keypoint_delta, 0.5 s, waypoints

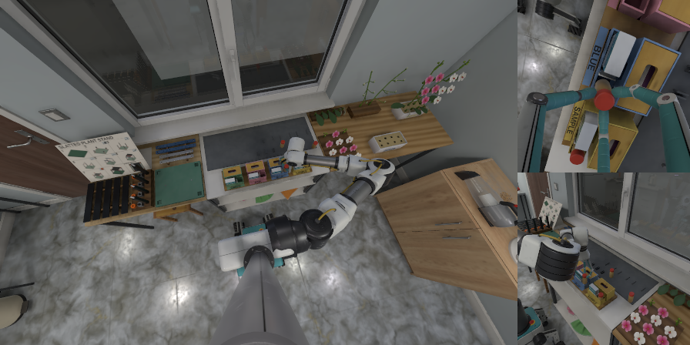R 180 1060 451, -2 100 5, -6 -5 100, 25, tips 0 -18 200, 17 10 200, -17 10 200. Base. Camera 1930, 0 93 36, 100 0 0

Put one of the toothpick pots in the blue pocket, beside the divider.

R500536499500500515501501486t500506499i493496498m507495498 B500500500
